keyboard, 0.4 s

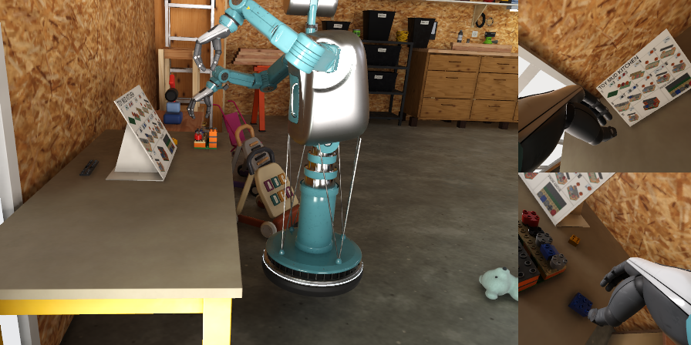R -263 409 2104, 1 100 0, -94 1 -35, 48, tips 15 15 124, 21 78 125, 4 78 125. L -161 126 1491, 0 100 0, 98 0 19, 14, tips 15 -32 125, 21 -61 126, 4 -62 126. Base. Camera 1223, 1 31 95, 100 -5 0

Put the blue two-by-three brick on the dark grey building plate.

R> a1 f32 s3 q2 L> x1
